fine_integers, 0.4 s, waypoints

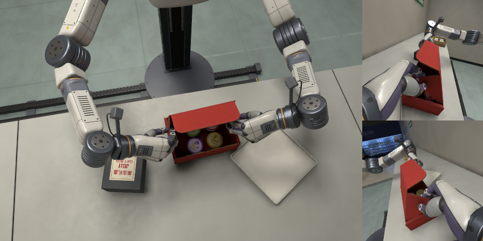R 612 -133 146, -56 47 -68, 59 80 6, 0, tips 14 39 123, 21 51 124, 4 54 127, -13 52 122, -27 50 110. L 606 60 144, -55 -49 -68, -55 82 -14, 0, tips 12 -40 124, 23 -51 124, 7 -56 128, -10 -43 56, -22 -42 51. Base. Camera 873 -140 883, -36 6 -93, 18 98 -1
61207,-13297,14599,-7073,-22461,-3875,0,1371,3918,12321,2092,5078,12422,446,5393,12698,-1350,5236,12198,-2701,4982,10960,60631,6046,14388,6220,-22841,4573,0,1234,-3979,12366,2288,-5086,12411,695,-5596,12791,-1050,-4324,5554,-2210,-4200,5051,0,0,0

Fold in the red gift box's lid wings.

62683,-13259,12040,-8057,-21355,-4499,0,1848,6569,11139,1997,4042,11964,493,4272,12087,-1179,4776,11983,-2703,4976,10960,62279,6113,11965,7391,-21826,5421,0,1763,-6668,11120,2062,-4147,11989,494,-3669,11615,-1026,-4269,5577,-2153,-4154,5137,3,-6,-1
